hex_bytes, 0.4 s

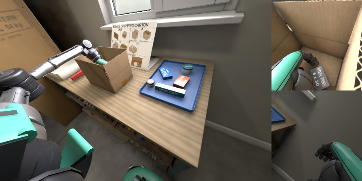R 480 244 145, 11 96 24, 39 -26 88, 61, tips 15 9 124, 21 85 125, 4 85 126, -12 85 122, -27 87 109. L -227 333 463, -12 92 -37, -96 -20 -20, 72, tips 15 -4 125, 23 -89 126, 6 -94 125, -10 -41 64, -22 -40 57. Base. Head 34 31. Camera 375, -12 70 71, 99 17 0

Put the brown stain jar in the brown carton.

8008008008008008005D88008008008008008008008008008008008008008008009B590534480080080043E80080080080080080080183380180080080C7FE801813800800800800800
